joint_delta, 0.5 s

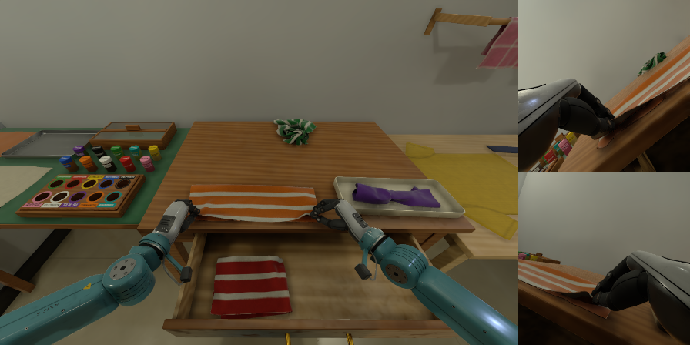R joints 9 46 -27 112 45 -2 22, 508 -164 848, 47 65 -60, 75 6 66, 0, tips 14 40 125, 22 46 124, 8 49 126. L joints 23 52 -52 126 -37 -49 86, 510 188 847, 66 -14 -74, -74 8 -67, 0, tips 15 -42 125, 22 -52 126, 6 -47 124. Torso joints 248. Base. Head 0 42. Camera 176 0 1309, 74 0 -67, 0 -100 0

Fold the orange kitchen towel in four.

R496502502503500502500500t503516493i499496497m497498497 L498500500501497499500500t501485493i498510495m499498499 B500500500
